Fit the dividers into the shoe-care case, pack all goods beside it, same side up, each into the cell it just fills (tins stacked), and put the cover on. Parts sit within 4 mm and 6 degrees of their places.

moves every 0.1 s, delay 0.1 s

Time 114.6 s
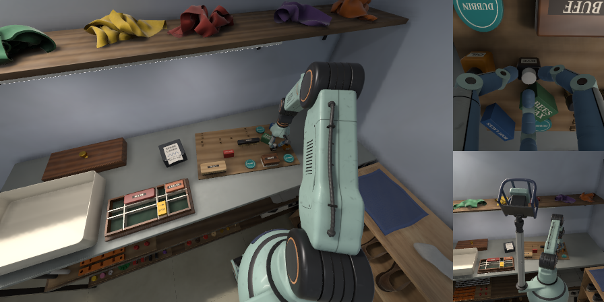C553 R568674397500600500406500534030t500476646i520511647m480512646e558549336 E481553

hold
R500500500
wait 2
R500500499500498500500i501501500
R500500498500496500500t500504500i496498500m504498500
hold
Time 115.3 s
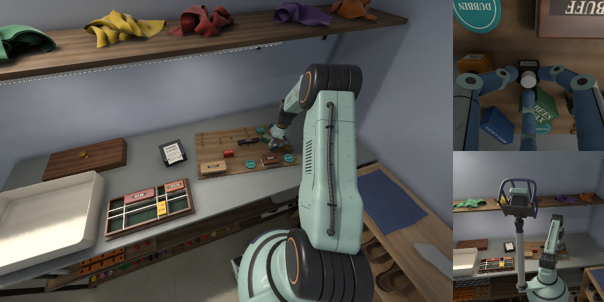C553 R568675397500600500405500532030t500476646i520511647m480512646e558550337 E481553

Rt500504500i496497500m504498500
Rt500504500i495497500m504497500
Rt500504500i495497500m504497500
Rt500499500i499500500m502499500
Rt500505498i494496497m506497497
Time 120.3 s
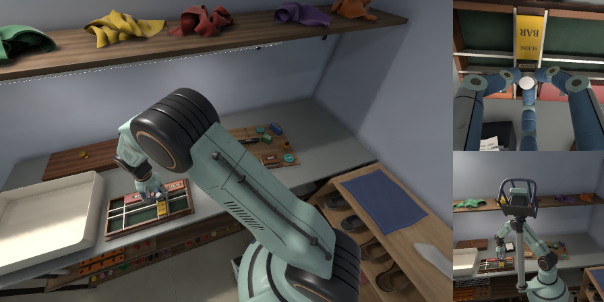C553 R426665319502600492401503513019t500480647i516509647m487508646e481543296 E481553

R500503500
R500504500
R500505500
R500505500
R500505500
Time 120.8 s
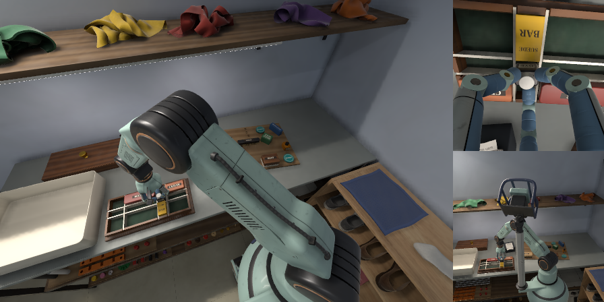C553 R426667319502600492401503513019t500480647i516509647m487508645e481544296 E482553

R500500500
hold
hold
hold
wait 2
R499495499
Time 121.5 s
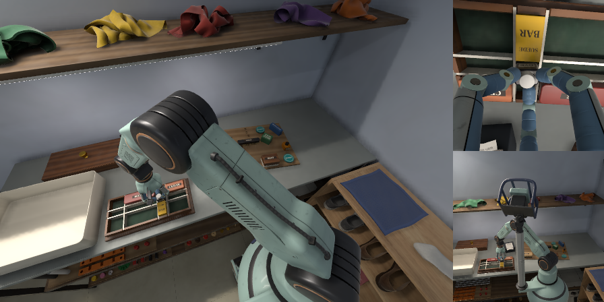C553 R426667319502600492401503513019t500480647i516510647m488508645e481544296 E481553

R499492499
R500494500
hold
hold
R500500500
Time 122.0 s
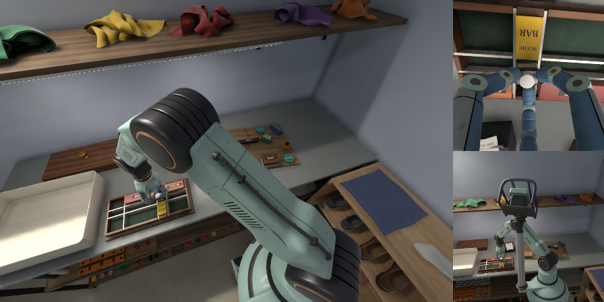C553 R426665319502600492401503513019t500480647i516510647m488508645e481542296 E481553

hold
R500500501498503500500
R499501502497507500500
R499504502498506501500
R500505500
R501505499
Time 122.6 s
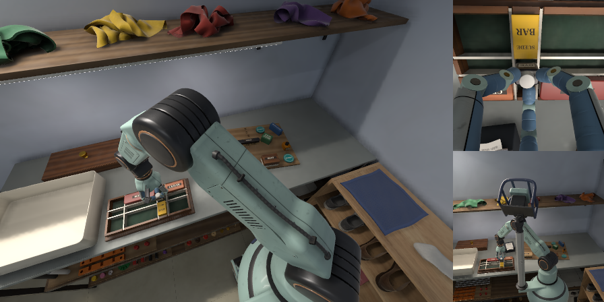C553 R426666319501599489402503520019t500480647i516510647m488508645e482543297 E481553

R500505499
R500505500
R500505501
R500506500
R500506500
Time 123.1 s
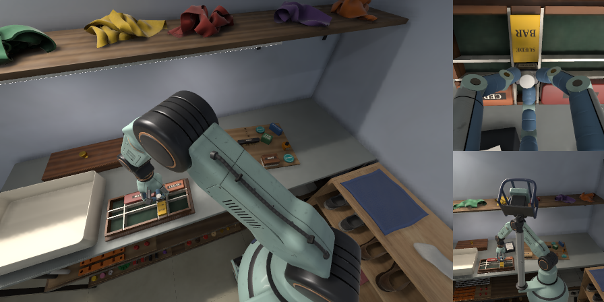C553 R426669319501599489402503520019t500480647i516510647m488508645e481545298 E482553

R500505500
R500504500
R501505500
R501505500
R500503500
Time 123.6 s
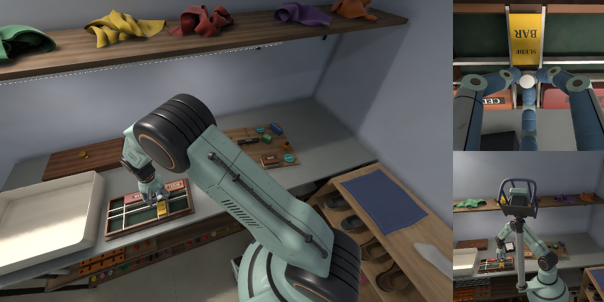C553 R426671319501599489402503520019t500480647i516510647m488508645e480547298 E481553

hold
R500500500
hold
Rm511493494
Rt500510496i488492493m507495496
Rt500503498i497497497m499500500
Rt500498500i503500499m493503502
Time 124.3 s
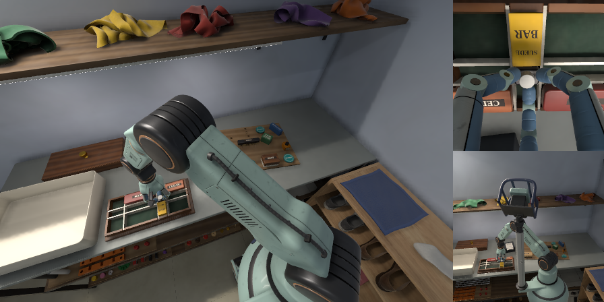C553 R426672319501599489402503520019t500480647i516510647m488508645e480547298 E481553

Rt500497500i504501500m492504502
Ri504502500m493504501
Rt500499500i502501500m497502500
hold
R500498500t500497500i503502500m497501500
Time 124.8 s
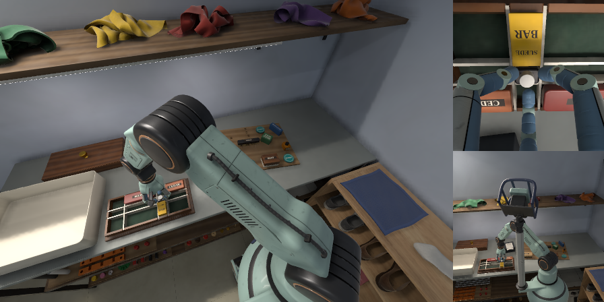C553 R426672319501599489402503520029t500477647i519511646m480512646e480547298 E481553

R500490500
R503481502t500497500
R520480510m499501500
R538483521500501499500
R549490527501502499500
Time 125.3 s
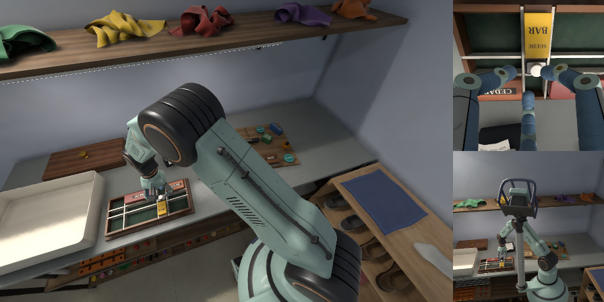C553 R432665323501599489402503520036t500474647i522513646m478513646e484542298 E482553

R554495529t500501500
R554498529501501500500t500504498i495497498m505497498
R555498530501502499500t500503500i498499500m502499500
R556498530502502499500t500504499i495497499m504497499
R555498530502502499500t500507497i491495496m509495496
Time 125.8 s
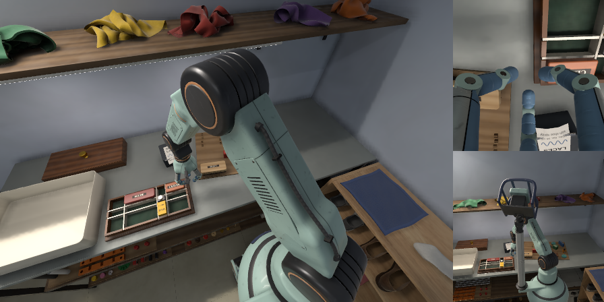C553 R461662339500600491403502524030t500477646i520512646m480512646e499533306 E481553

R554498529t500501500i498499500m502499500
R555499530501501499500t500497502i504502502m497502502
R555499530502502499500
R556498530502502499500
R554498529501501499500t500499500
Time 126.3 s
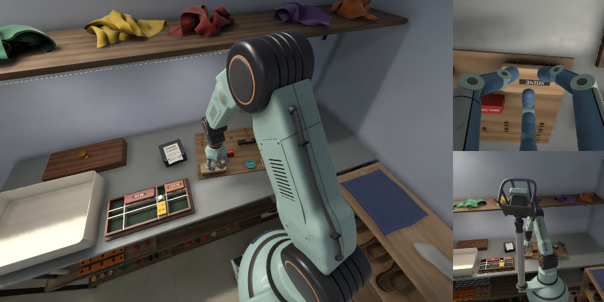C553 R492662355500600493404502527029t500477647i519511646m481511646e516529313 E482553

R555498530501502499500
R554498529502502499500
R554498529
R556498530502502499500
R555499529
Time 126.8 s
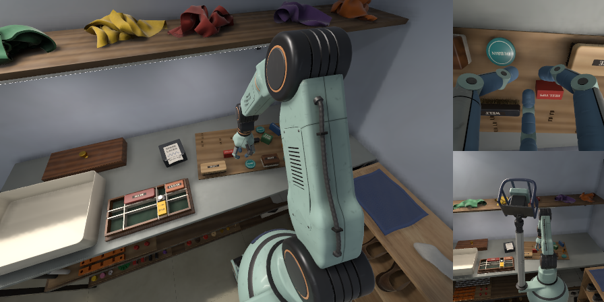C553 R522660371500600495404501529030t500477647i520512647m480511646e532529320 E482553

R554498529501502499500
R555498530501502499500
R555498530502501499500
R555498529502501499500
R555498529502502499500
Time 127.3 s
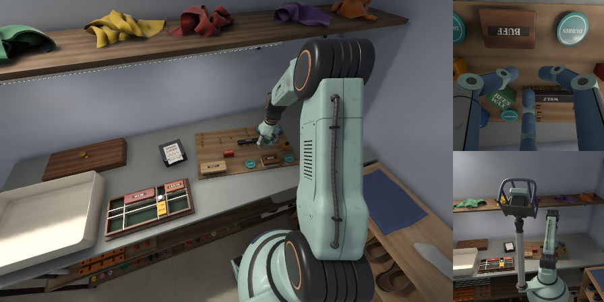C553 R552659388500600497405501532030t500477647i520512647m480511646e547535327 E481553

R555498529
R553498529501502500500
R550499527502502500500
R539499520
R527499514501501499500
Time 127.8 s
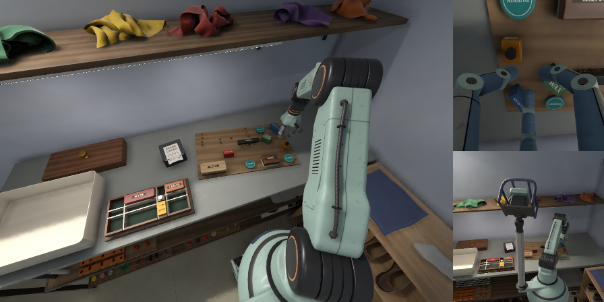C553 R580659403500600499407500536030t500477647i520512647m480511646e562545333 E482553

R513499507
hold
hold
hold
R500510495500499500500
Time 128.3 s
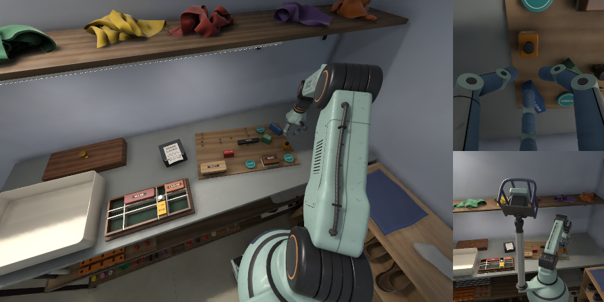C553 R585658406500600500407500536030t500477647i520512647m480511646e566549335 E482553

R501520490500498500500
R502528487500498500500
R502532487500498500500
R501527491
R500518497
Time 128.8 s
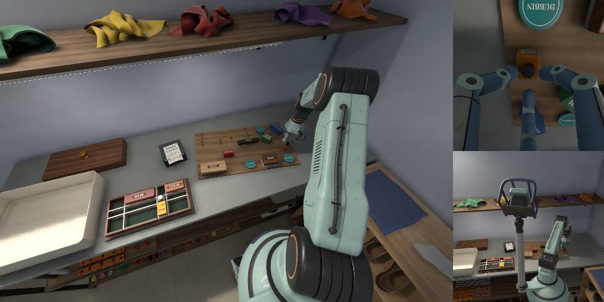C553 R586671400500600500406500533030t500477647i520512647m480511646e567551336 E482553

R500509500
hold
R500500500
hold
Rt500505500i496497500m504498500
hold
Rt500505500i495497500m504498500
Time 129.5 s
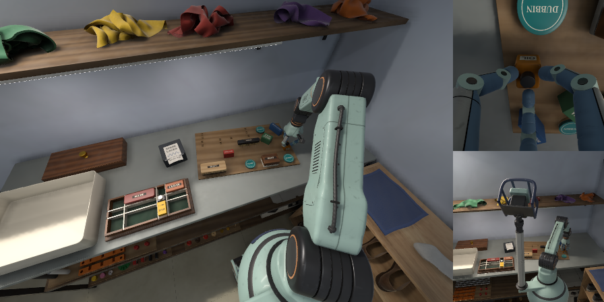C553 R586674400500600500406500533029t500478647i520511647m481511647e568554337 E481553

Rt500505500i495498500m504497500
Rt500505500i495498500m504497500
Rt500505500i495497500m504497500
Rt500503498i497498498m503498498
Rt500507496i491495495m509495495
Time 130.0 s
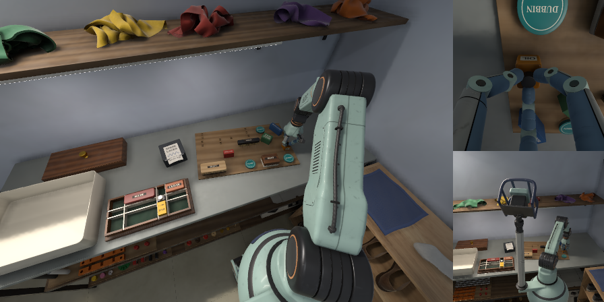C553 R586674400500600500406500533016t500484648i514508648m485509648e568554337 E481553

Rt500511494i486492491m514492491
Rt500512494i485491491m515491491
R500498500
R500489500
R499478499
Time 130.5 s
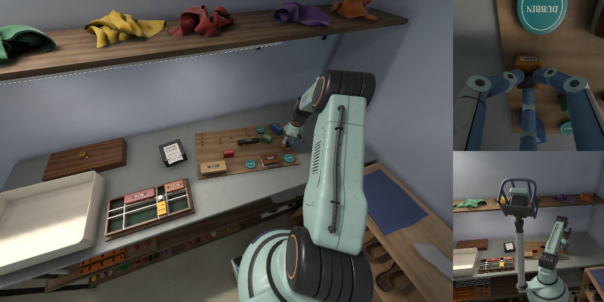C553 R586674400500600500406500533014t500485646i513507646m486508646e568554337 E481553

R494468497500499500500
R485465493
R467473486
R451488479500499500500
R443496476
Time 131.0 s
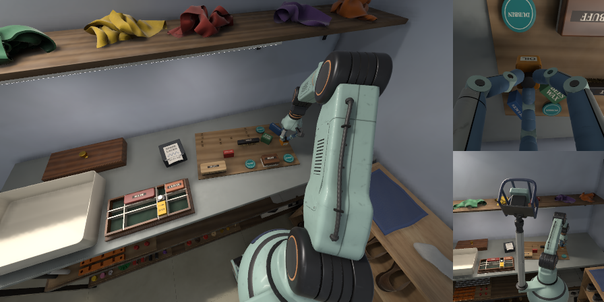C553 R575659395500600500405500532014t500485646i513507646m486508646e562541331 E481553

R442499475499499501500
R441500474499499501500
R441501474
R441500475500498501500
R442500475
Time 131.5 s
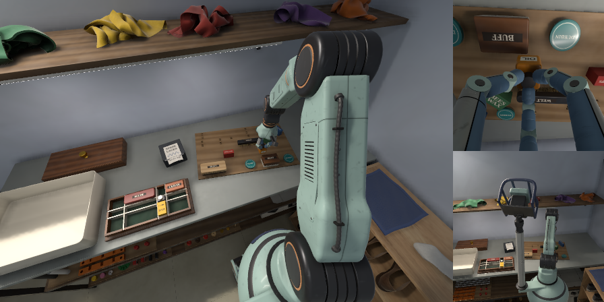C553 R543659381501600500405500530014t500485646i513507646m486508646e546531324 E481553

R442500475
R440500474499499500500
R440500474499498500500
R441500475
R442500475500499501500
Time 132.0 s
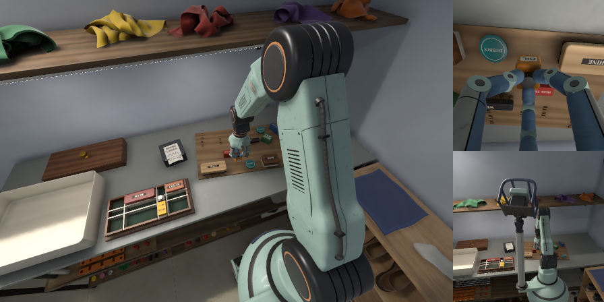C553 R511659367501600500404501528014t500485646i513507646m486508646e529527317 E482553

R442500475500499501500
R441500475499498501500
R442500475
R440500474
R441500474500499501500
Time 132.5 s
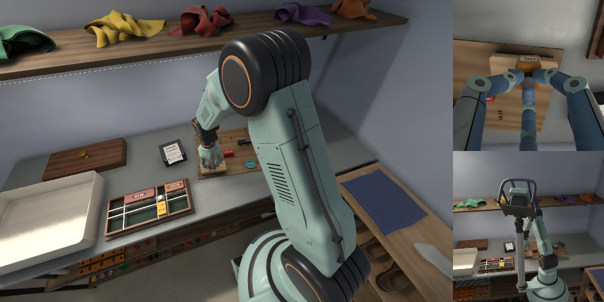C553 R479659353501600500403501525014t500485646i513507646m486508646e513527310 E481553

R441500475500498501500
R441500475
R441500475499499501500
R441500474
R443500475500499501500
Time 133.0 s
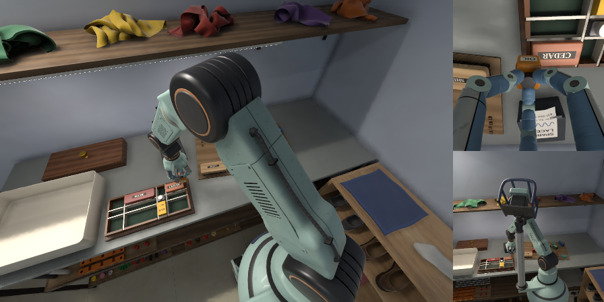C553 R446659339501600500403501523014t500485646i513507646m486508646e496533303 E481553

R447500477500498501500
R459500482
R472500488
R487500495
R497499499
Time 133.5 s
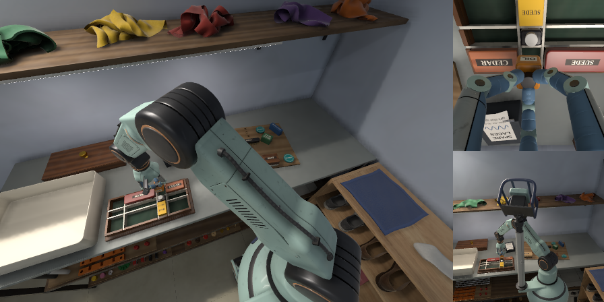C553 R424659329501600500402501522014t500485646i513507646m486508646e484541297 E481553

hold
R500500500
R500502500500499501500
R500507500500497501500
R500512500501496501500
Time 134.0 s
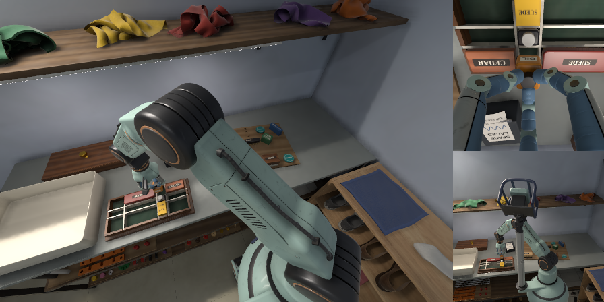C553 R424659329500600500402500520014t500485646i513507646m486508646e483541297 E482553

R499515500501497501500
R499513500
R500508500i487490491m513491492
hold
hold
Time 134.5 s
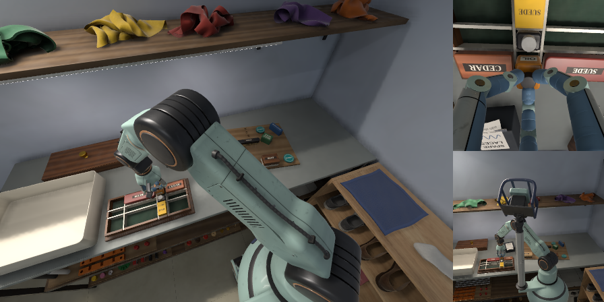C553 R423665329499600501401499517014t500485646i513507646m486508646e481544298 E482553

Rt500510495i489493494m511493494
Rt500508496i491494495m509494495
hold
R500501500500501499500t500509496
R500503500
R500504500
R500505500
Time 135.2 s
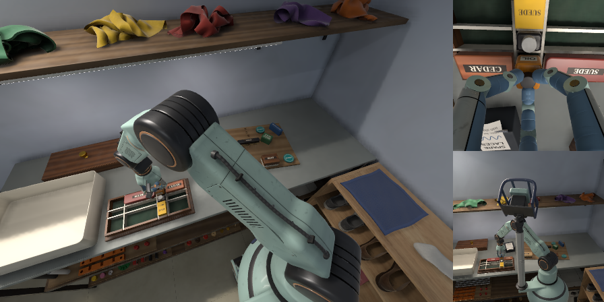C553 R423666329500600501402499518015t500484646i513507646m486508646e481545298 E481553

R500505500
R500505500
R500505500
R501505500
R501505500
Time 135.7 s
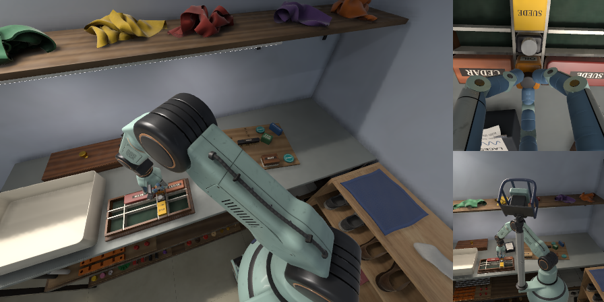C553 R423669329500600501402499518015t500484646i513507646m486508646e480546298 E481553

R500505500
R500505500
R500504500
R500504500
R500505500
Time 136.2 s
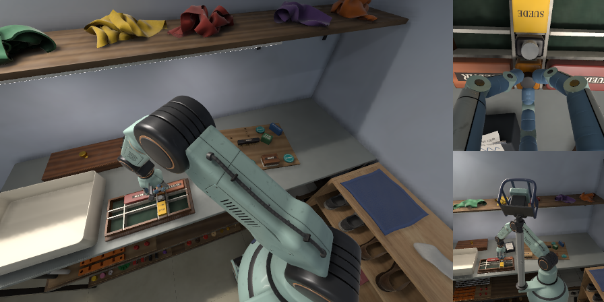C553 R424671329500600501402499518015t500484646i513507646m486508646e479548299 E482553

R500505500
hold
R500500500t500510495i489492494m512492494
hold
hold
